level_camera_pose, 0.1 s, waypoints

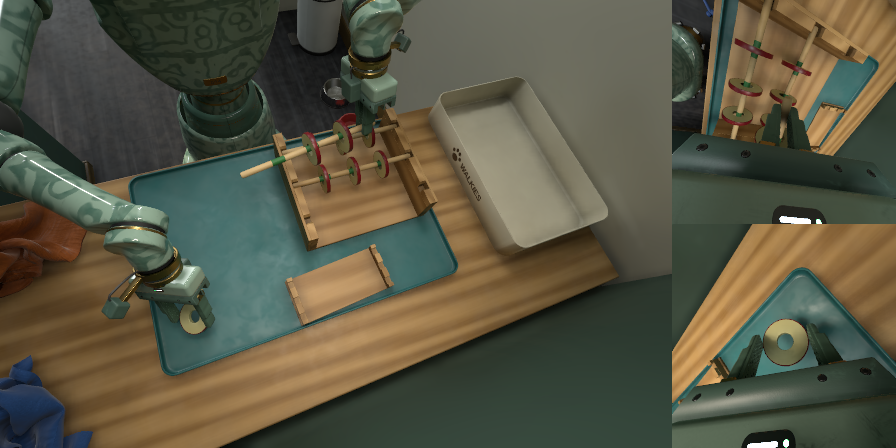R -191 663 43, 20 83 -52, -95 30 12, 62. L 123 540 408, 13 97 -23, 47 -26 -84, 10. Base. Camera 1527, 11 93 34, 99 -12 0
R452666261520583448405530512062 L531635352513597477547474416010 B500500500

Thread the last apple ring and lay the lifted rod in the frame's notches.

R455654282544584468419552526060 L531635352513597477547474416000
